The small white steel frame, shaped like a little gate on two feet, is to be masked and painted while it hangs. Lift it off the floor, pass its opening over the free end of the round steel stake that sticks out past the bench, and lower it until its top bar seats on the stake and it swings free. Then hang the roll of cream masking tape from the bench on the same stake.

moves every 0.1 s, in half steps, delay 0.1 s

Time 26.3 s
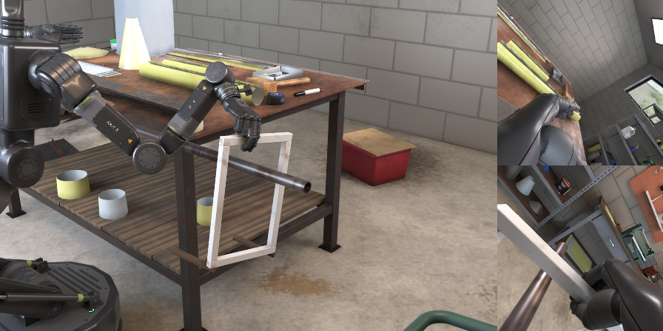C522 R494643620492594466573482434000t518543623i524554624m505547622r490544556l478542551e425654632 L334585778580493440440493420096t515512623i521394624m504394625r487393622l472396602e276660755

R457506526e464532547
R464502521e469526544
R476498515e477518539
R483494510t501533481e485514528
Re492506517
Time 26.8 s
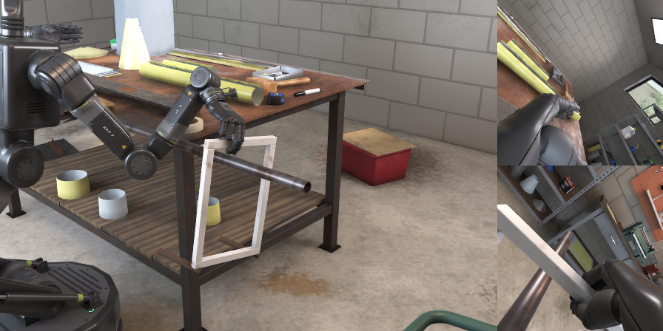C522 R486646625492594466574483435000t518543623i524554624m505547622r490544556l478542551e418660640 L334585778580493440440493420096t515512623i521394624m504394625r487393622l472396602e276660755

R496488502504500499500
R498486502504500498500
hold
hold
R496494501504498498500e491506509
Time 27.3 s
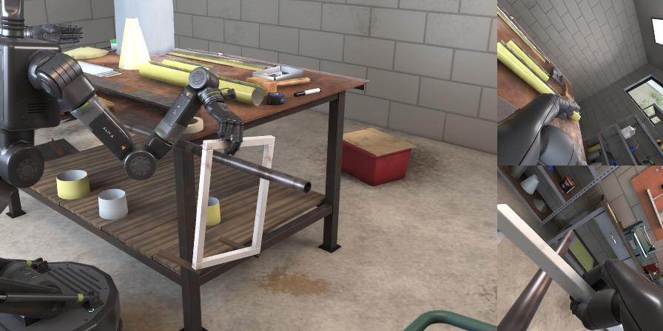C522 R485647625493594467574483435000t517543623i524554624m505547622r490544556l478542551e418660642 L334585778580493440440493420096t515512623i521394624m504394625r487393622l472396602e276660755

R494502499504496498500e482510514
R494516497504494499500e471518522
R493522495502492500500e465520525
R494526497502490500500e464522517
R494520499502488500500e468520502
